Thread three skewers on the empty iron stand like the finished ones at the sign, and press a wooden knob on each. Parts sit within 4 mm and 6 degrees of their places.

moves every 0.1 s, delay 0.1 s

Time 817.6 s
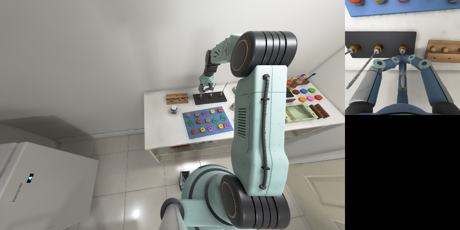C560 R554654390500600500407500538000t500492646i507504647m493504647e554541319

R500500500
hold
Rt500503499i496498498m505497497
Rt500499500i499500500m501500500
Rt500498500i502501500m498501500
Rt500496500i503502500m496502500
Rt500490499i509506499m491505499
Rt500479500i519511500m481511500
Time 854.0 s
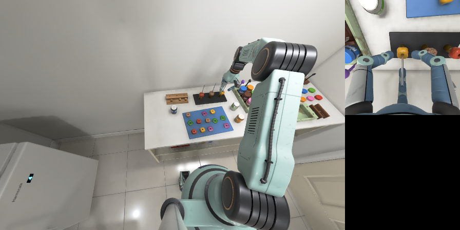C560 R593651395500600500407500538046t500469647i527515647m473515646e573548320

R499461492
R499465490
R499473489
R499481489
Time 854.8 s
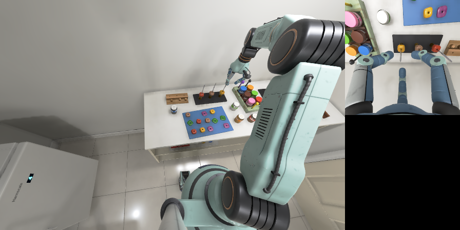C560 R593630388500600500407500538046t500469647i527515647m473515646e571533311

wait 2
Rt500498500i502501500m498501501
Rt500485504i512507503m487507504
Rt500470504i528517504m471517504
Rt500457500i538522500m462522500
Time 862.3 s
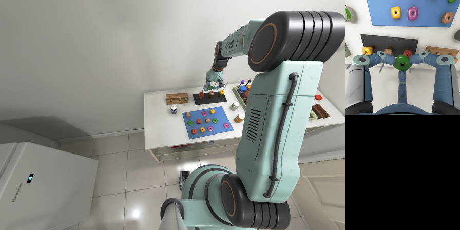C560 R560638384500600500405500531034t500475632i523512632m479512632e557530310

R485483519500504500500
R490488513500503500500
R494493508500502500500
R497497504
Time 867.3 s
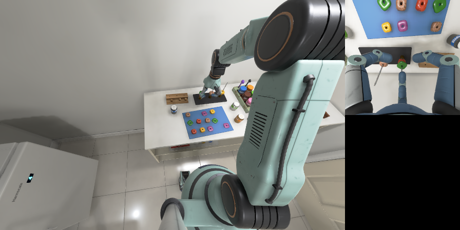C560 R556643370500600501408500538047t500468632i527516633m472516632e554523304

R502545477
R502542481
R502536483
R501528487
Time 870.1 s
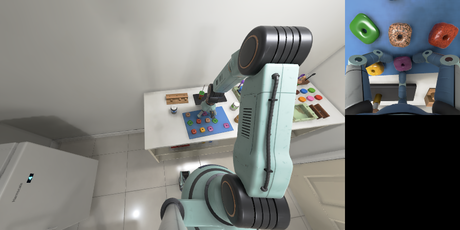C560 R558678356499600500408499538045t500470633i527516632m473515633e556538317

Rt500506500i496497500m505497500
Ri496498500
Rt500505500i496498500m505498500
Rt500498500i500500501m502499500
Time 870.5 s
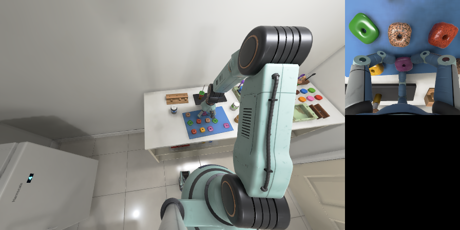C560 R558678356499600500408499538036t500475633i524514633m477513633e556538317

Rt500500499i497498499m503498499
Rt500501498i495497497m505497497
Ri495497498
R500500500t500503499m504498498
R500495500
R501488502t500502500i497498499m503499499
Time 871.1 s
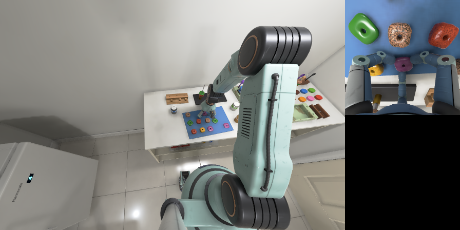C560 R558679356499600500408499538035t500475631i523513632m478512631e556538317

R502480505t500501500m502499500
R505473511
R508468519
R510466525i498499499
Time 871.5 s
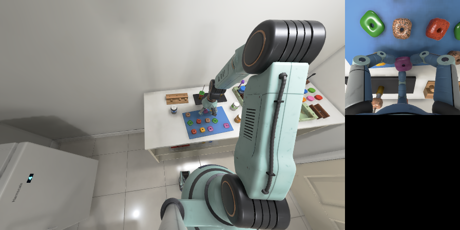C560 R559671359499600500408499538035t500475632i523513632m478512632e557533313

R512465529
R513464531
R512463532500500499500
R512464532
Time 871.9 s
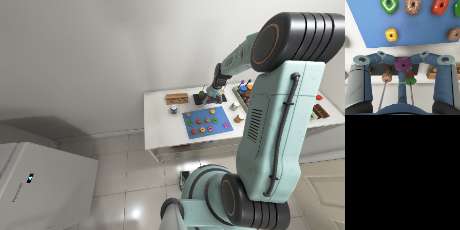C560 R564655371499600500408499538035t500475632i523513632m478512632e559530310

R513465532i497498499
R513468531t500502499m503499498
R512471530t500501499m503499499
R510477527
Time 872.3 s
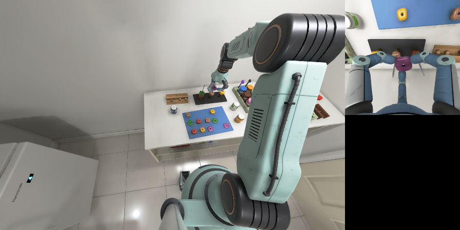C560 R569640385500600500408500538035t500475632i523513632m478512632e561531311

R509483522
R506489516m502499499
R504494510
R502497505
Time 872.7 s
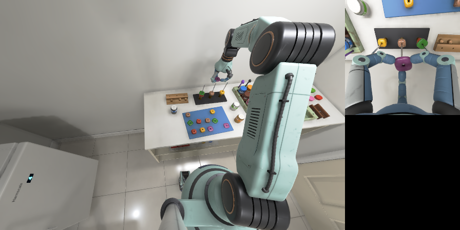C560 R573632394500600500408500538035t500475632i523513632m478512632e562536314

hold
hold
hold
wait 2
R500508498
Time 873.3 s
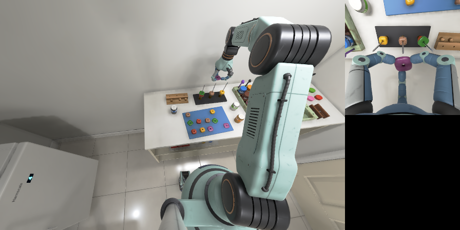C560 R573631396500600500408500538035t500475632i523513632m478512632e562536315

R501516496
R501518497
R501515498
R500513499
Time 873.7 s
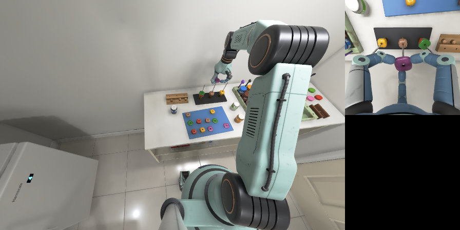C560 R574637394500600500408500538035t500475632i523513632m478512632e563537316

R500511500
R500510500
R500511500
R500515500
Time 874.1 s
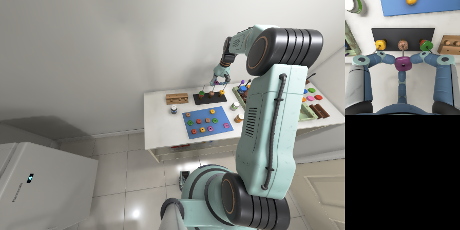C560 R574642394500600500408500538035t500475632i523513632m478512632e563539317

R500519499
R501526498
R501531498
R501529499
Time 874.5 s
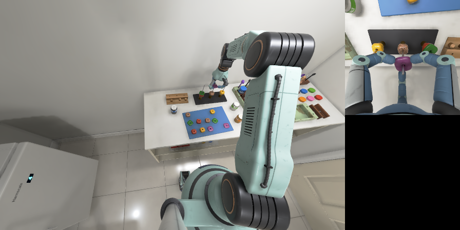C560 R574650394500600500408500538035t500475632i523513632m478512632e563543319

R500523499
R500515499
R500509499
hold
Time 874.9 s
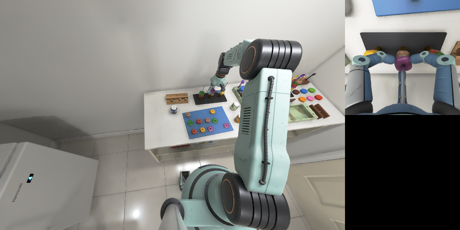C560 R574660393500600500408500538035t500475632i523513632m478512632e564548322

R500501500
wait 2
Rt500501500i499499499m501499499
Rt500500499i499500500m501500500
Rt500498500i502501500m498501500
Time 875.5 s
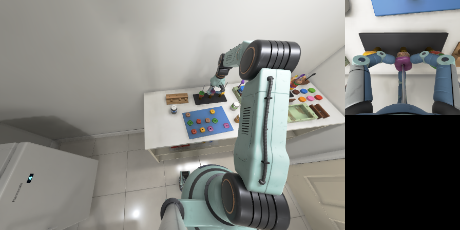C560 R574661393500600500408500538035t500475632i523513632m478512632e564548323

Rt500495500i504502500m496502500
Ri504502500m496502500
Ri502502500m497502500
Rt500498500i501501500m498502500
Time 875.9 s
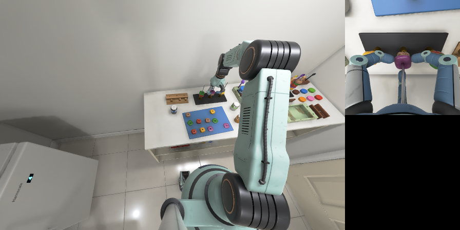C560 R574661393500600500408500538043t500471632i526514632m475513632e564548323

hold
Rt500499501
hold
R500495499
R500487499
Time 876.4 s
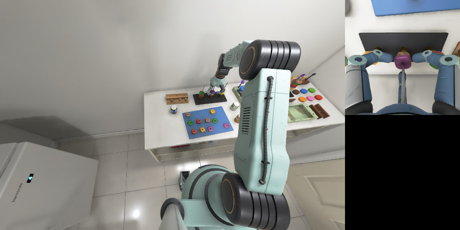C560 R574661393500600500408500538047t500469633i527515632m473515632e564548323

R501477499
R501468498
R501460495
R502455492
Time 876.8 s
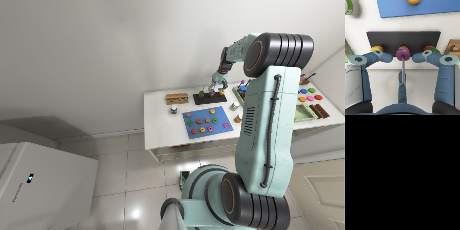C560 R574650392500600500408500538047t500469633i527515632m473515632e564543319

R505463483
R509482470
R512503461
R513517458
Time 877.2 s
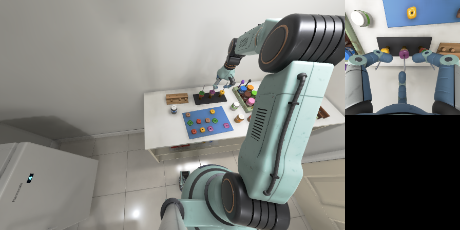C560 R577638383500600501408500538047t500469633i527515632m473515632e564531310

R513524459
R513527459
R513528459
R512528458
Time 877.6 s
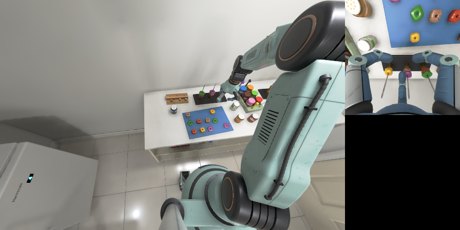C560 R583648365500600501408500538047t500469633i527515632m473515632e567525304

R512527459
R512527459499499500500
R512527461
R511525464
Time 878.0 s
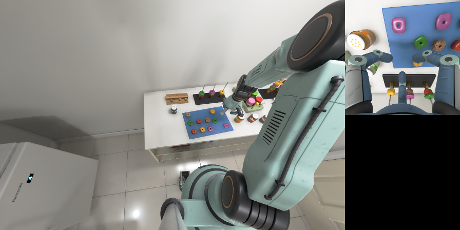C560 R588660347500600500407500538047t500469633i527515632m473515632e571524302

R509521469
R508516475
R505512483
R503507490
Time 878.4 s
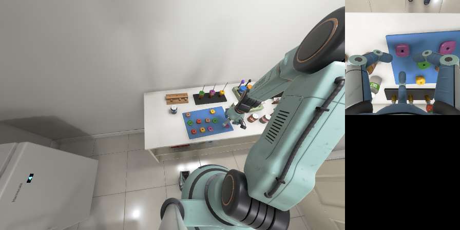C560 R592668335500600500407500538047t500469633i527515632m473515632e576526302

R501503495
hold
R500500500
hold
hold
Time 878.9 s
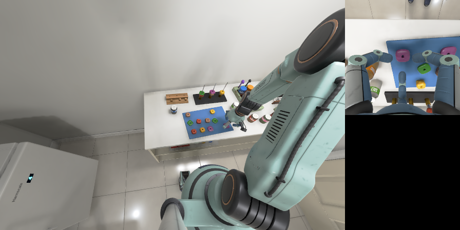C560 R592670333500600500407500538047t500469633i527515632m473515632e577527302

hold
R500506500
R499513500
R499519500501501500500
R500520500
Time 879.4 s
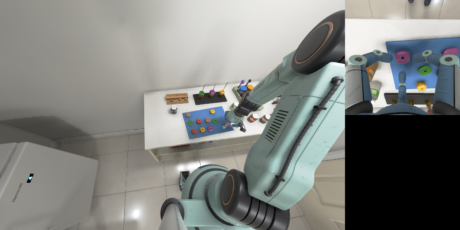C560 R592672333500600500407500538047t500469633i527515632m473515632e578529304

R500515500
R500508500
R500503500
hold
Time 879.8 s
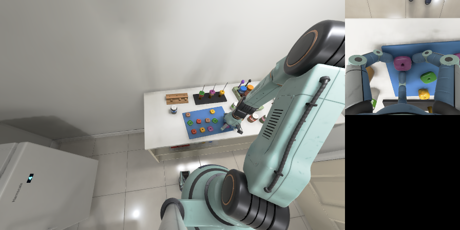C560 R592678333500600500408500538047t500469632i527515632m473515632e579533308

hold
Ri500500501
Rm500501501
hold
Ri500501502
hold
Rt500504501i496498502m504498501
Ri496498501
Rt500503500
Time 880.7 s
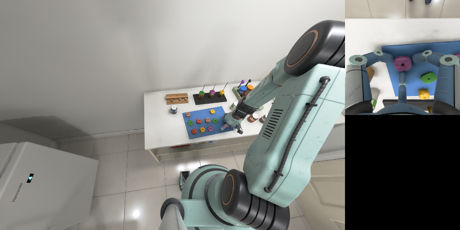C560 R592678333500600500408500538045t500470633i527515632m473515633e579533308

Rt500506500i495497500m505498500
Rm505497500
Ri496498500
Rt500498500i499500500m501500500
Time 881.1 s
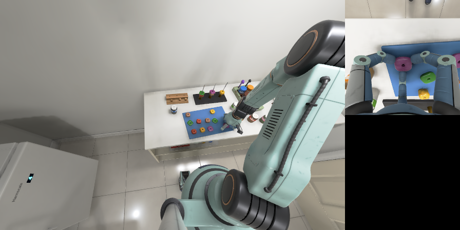C560 R592678333500600501408500538036t500475633i524514632m477513633e579533308

Rt500500499i497498499m503498499
Rt500502498i495497497m504497497
R500498500i495498498
R500492501i496498499m504498498
R500483506m503499499
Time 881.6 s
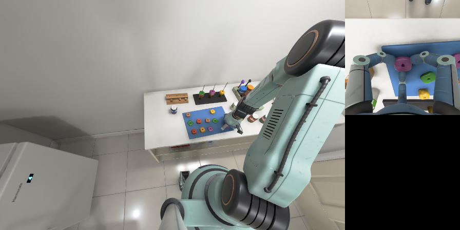C560 R592678333500600501408500538035t500475632i523513632m478512632e579533308

R500477512t500501500i498499500
R500473523
R500471533
R501469541
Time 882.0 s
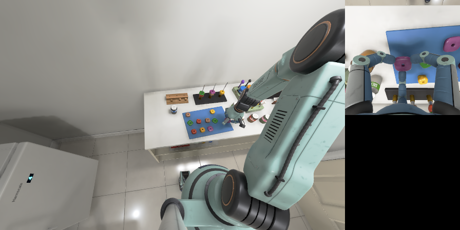C560 R592667340500600501408500538035t500475632i523513632m478512632e576528304

R501469544i497498498
R501468545
R501469544
R500469545500500500500m502499500
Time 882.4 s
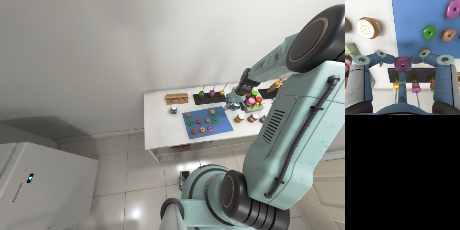C560 R593654359500600500408500539035t500475632i523513632m478512632e573526303

R500470545
R501471546
R501473546t500502499
R500477543500500500500
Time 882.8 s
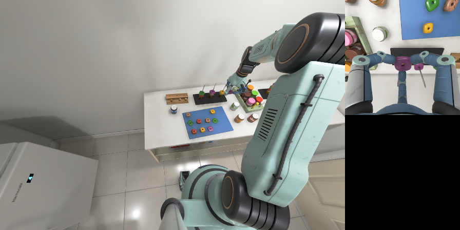C560 R593641379500600500408500538035t500475632i523513632m478512633e571530308

R501480539i497498499m503498498
R501484533
R500488525t500503499i496497498m504498498
R500493516t500502499i497498499m503499499
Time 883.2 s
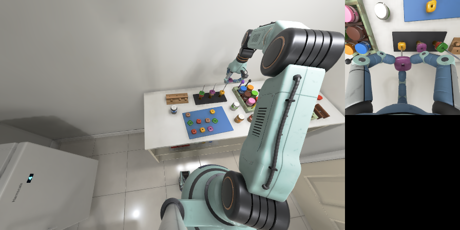C560 R593633394500600499408500538035t500475632i523513632m478512632e572539315

R500496509i498498499m502499499
hold
hold
hold
hold
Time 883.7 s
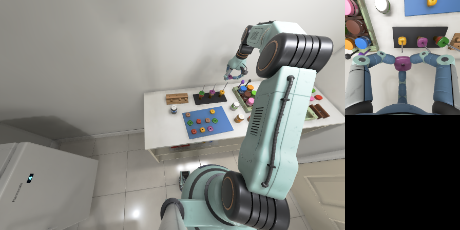C560 R593631398500600500408500538035t500475632i523512632m478512632e572542317

hold
R502508497
R503516495
R502518496
R501515498
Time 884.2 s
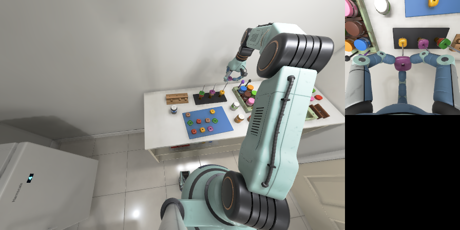C560 R594635397500600500408500538035t500475632i523512632m478512632e572542317

R500512499
R500511500
R500511500
R500511500
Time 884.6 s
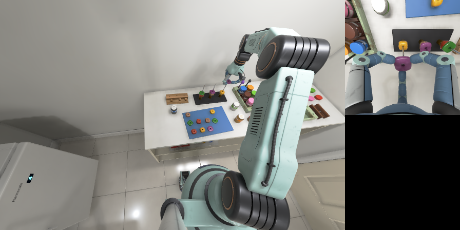C560 R594640396500600500408500538035t500475632i523512632m478512632e573544318

R500514500
R500519500
R500527500
R500532500
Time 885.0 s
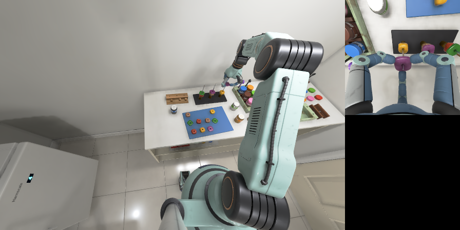C560 R594647396500600500408500538035t500475632i523512632m478512632e573547320

R500529500
R500522500
R500515500i497498498m501498499
R500509500
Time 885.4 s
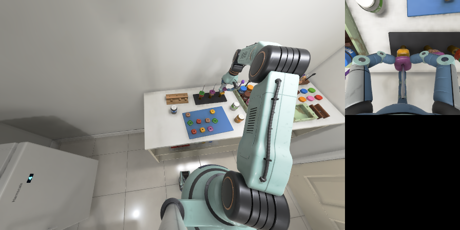C560 R594659396500600500408500538035t500475632i523512632m478512632e574553323

hold
hold
R500500500
hold
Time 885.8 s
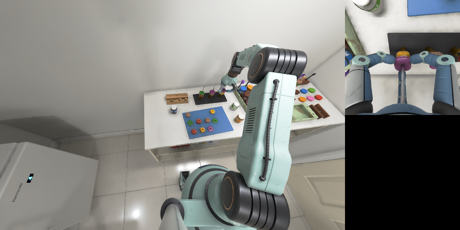C560 R594661396500600500408500538035t500475632i523512632m478511632e574554324

Rt500501499i498499499
Rt500501500i499500500m501500500
Rt500499500i501500500m499501500
Rt500497500i503501500m497502500
Rt500496500i503502500m496502500
hold
Rt500498500
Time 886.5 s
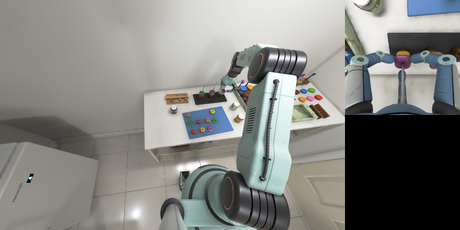C560 R594661396500600500408500538040t500472632i525513632m475513632e574554324

Rm499501500
Rm500501500
hold
R500498500m500501500
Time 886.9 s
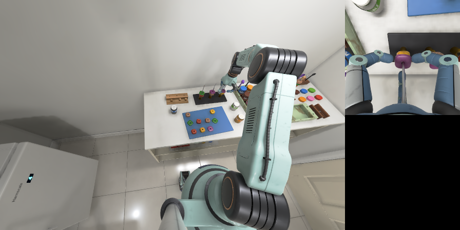C560 R594661396500600500408500538044t500470632i526515632m473514632e574554324

R500491500
R499482499
R497472498
R494464496
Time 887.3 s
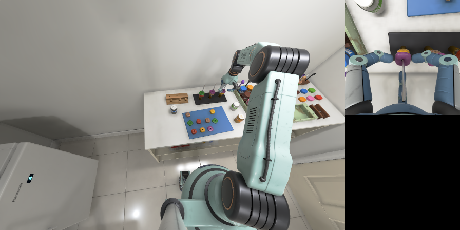C560 R594657396500600500408500538044t500470632i526515632m474515632e574551322

R488459492
R481459487
R471471481
R462486475
